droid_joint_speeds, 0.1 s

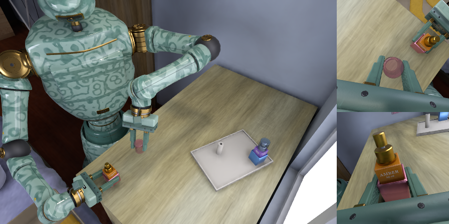R joints 48 23 -38 71 -97 102 -121, 496 -54 799, -31 93 -21, 95 31 0, 46. L joints 114 36 -102 120 -125 76 27, 499 66 913, 32 -27 -91, -65 -76 -1, 33. Torso joints 221. Base. Camera 951 -37 1542, -63 30 -71, 43 90 0

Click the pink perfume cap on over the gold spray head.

[0.00, 0.00, 0.00, 0.01, 0.00, 0.00, 0.01, 0.66, -0.05, -0.66, 0.10, -0.21, -0.12, 0.09, 0.24, 0.79, 0.000, 0.000, 0.000, 0.00]
